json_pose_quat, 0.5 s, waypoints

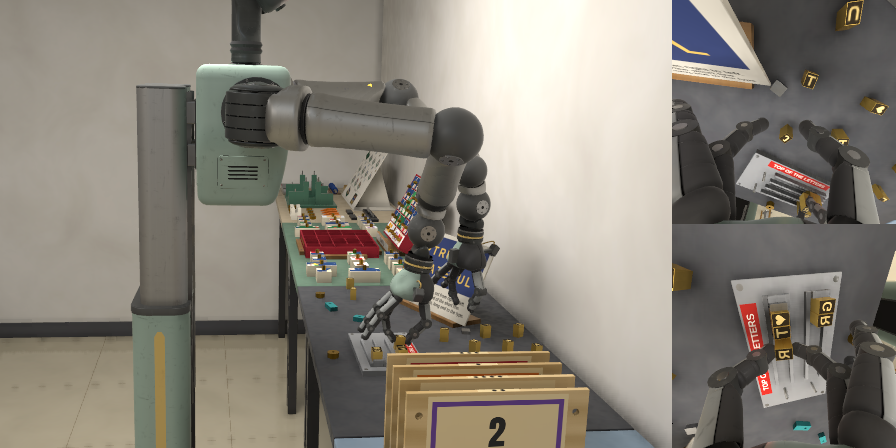R 383 -80 58, -19 1 -98, -98 0 19, 14, tips 0 -17 145, 23 79 145, 0 15 146, -23 81 144. L 562 79 85, -3 5 -100, 43 -90 -6, 34, tips 0 27 145, 23 -101 131, 0 -25 146, -23 -102 129. Base. Camera 52 -1687 611, 11 98 -19, 99 -11 2
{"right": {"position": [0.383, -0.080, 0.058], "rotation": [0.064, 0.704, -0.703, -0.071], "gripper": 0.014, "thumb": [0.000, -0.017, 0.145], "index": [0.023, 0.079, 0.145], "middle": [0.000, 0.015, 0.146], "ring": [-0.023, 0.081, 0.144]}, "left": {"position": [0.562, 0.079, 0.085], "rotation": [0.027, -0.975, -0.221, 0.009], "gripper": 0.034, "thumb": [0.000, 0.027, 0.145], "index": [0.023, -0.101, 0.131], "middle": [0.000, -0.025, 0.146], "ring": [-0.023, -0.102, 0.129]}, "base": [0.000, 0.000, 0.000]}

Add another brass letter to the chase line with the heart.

{"right": {"position": [0.384, -0.081, 0.048], "rotation": [0.057, 0.705, -0.704, -0.062], "gripper": 0.000, "thumb": [0.000, -0.006, 0.140], "middle": [0.000, -0.002, 0.139], "ring": [-0.023, 0.081, 0.145]}, "left": {"position": [0.562, 0.080, 0.085], "gripper": 0.035, "thumb": [0.000, 0.028, 0.144], "index": [0.023, -0.103, 0.128]}}
